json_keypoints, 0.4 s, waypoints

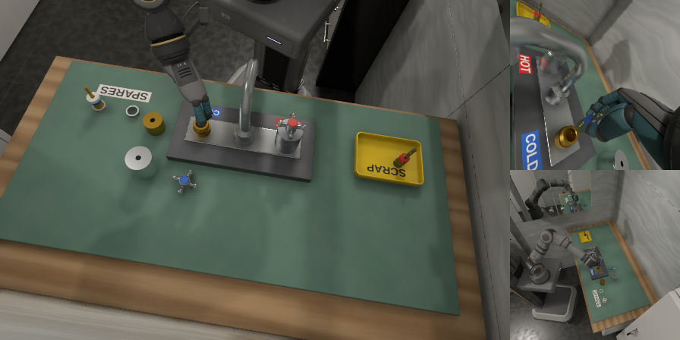R 517 129 122, 2 3 -100, 53 85 4, 13, tips 13 29 104, 21 52 106, 5 55 104. Base. Camera 752 372 616, -35 -16 -92, -53 85 5
{"arm": {"points": [514.4, 125.3, 241.9, 507.9, 115.3, 121.4, 525.3, 142.9, 122.6], "thumb": [12.8, 28.5, 104.0], "index": [20.9, 52.5, 105.8], "middle": [5.2, 55.0, 104.4]}, "base": [0.0, 0.0, 0.000]}

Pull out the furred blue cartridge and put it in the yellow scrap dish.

{"arm": {"points": [549.0, 222.7, 241.7, 545.3, 217.0, 121.4, 556.2, 233.8, 122.0], "thumb": [14.5, 42.5, 99.0], "index": [18.9, 43.5, 102.8], "middle": [5.2, 49.1, 101.4]}}
